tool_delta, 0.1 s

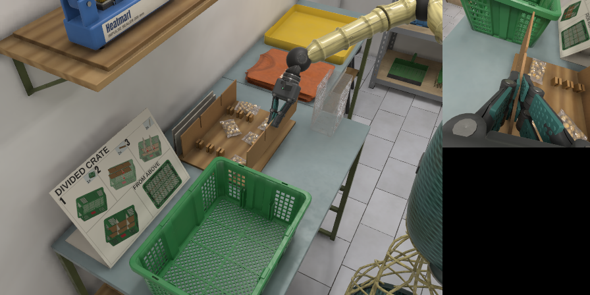R 167 972 1117, -38 70 -60, -85 0 53, 3. Camera 1134, -1 70 71, 100 2 0

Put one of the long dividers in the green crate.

R536501468500500500497
